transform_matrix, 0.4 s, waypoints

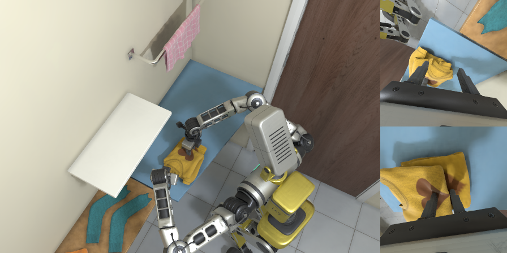R 419 119 60, -2 8 -100, 25 -96 -8, 32. L 376 306 109, 19 -32 -93, 86 51 0, 70. Base. Camera -108 639 1554, 36 -35 -86, -70 -71 0
right matrix: 0.968 0.251 -0.016 0.419 0.251 -0.964 0.083 0.119 0.005 -0.084 -0.996 0.060; gripper: 0.032
left matrix: -0.475 0.859 0.192 0.376 0.795 0.513 -0.324 0.306 -0.377 -0.002 -0.926 0.109; gripper: 0.070
base: 0.000 0.000 0.000

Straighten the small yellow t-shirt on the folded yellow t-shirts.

right matrix: 0.966 0.257 -0.034 0.417 0.259 -0.958 0.120 0.126 -0.002 -0.125 -0.992 0.061; gripper: 0.016
